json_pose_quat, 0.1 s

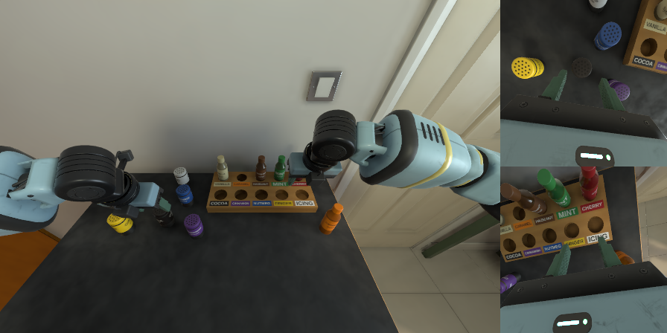R 514 -149 996, 35 1 -94, 0 -100 -1, 52. L 444 263 967, 34 0 -94, 0 -100 0, 61. Base. Head 0 42. Camera 182 0 1353, 74 0 -67, 0 -100 0
{"right": {"position": [0.514, -0.149, 0.996], "rotation": [0.003, -0.985, 0.002, -0.175], "gripper": 0.052}, "left": {"position": [0.444, 0.263, 0.967], "rotation": [0.002, -0.985, 0.000, -0.170], "gripper": 0.061}, "base": [0.000, 0.000, 0.000], "head": [0.003, 0.733]}

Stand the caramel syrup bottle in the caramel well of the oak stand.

{"right": {"position": [0.488, -0.171, 0.999], "rotation": [0.003, -0.985, 0.003, -0.173]}}
